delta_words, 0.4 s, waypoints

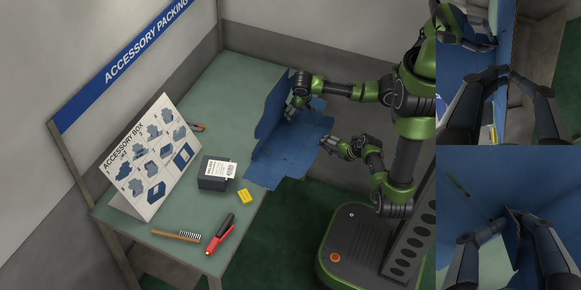R 249 1411 1346, -36 93 -6, -73 -32 -60, 0, tips 0 -9 139, 12 6 145, -12 2 144. L 369 1420 1201, -70 30 65, 26 95 -16, 0, tips 0 8 145, 12 -6 146, -12 -6 146. Base. Camera 2259, -4 76 65, 100 5 0

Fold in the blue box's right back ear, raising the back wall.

R down 19 near 1 tipaway 1 tipleft 1t500512496i500483492m500487494 L left 1 up 1 away 1 tipaway 0 open 1t500478488i500513494m500520489 B500500500
